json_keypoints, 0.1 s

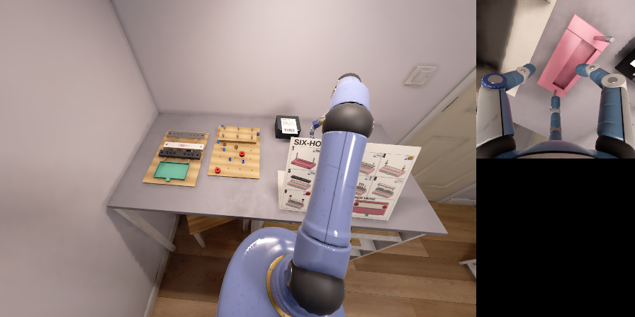R 586 -174 127, -16 1 -99, 99 -1 -16, 72, tips 0 -44 147, 38 22 147, -38 22 147. Base. Head 5 52. Camera 15 157 703, 62 5 -78, 8 -100 0
{"arm": {"points": [605.7, -174.3, 245.1, 540.8, -173.1, 134.2, 631.5, -174.3, 119.2], "thumb": [0.0, -44.1, 146.7], "index": [37.8, 22.2, 146.9], "middle": [-38.0, 22.0, 146.6]}, "base": [0.0, 0.0, 0.000], "head": [0.079, 0.902]}

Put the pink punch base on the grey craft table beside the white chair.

{"arm": {"points": [606.6, -173.2, 234.9, 541.7, -172.0, 123.9, 632.6, -173.2, 109.0], "thumb": [0.0, -44.1, 146.8], "index": [37.7, 22.4, 147.1], "middle": [-37.7, 22.4, 147.1]}, "base": [0.1, 0.0, 0.000], "head": [0.079, 0.900]}
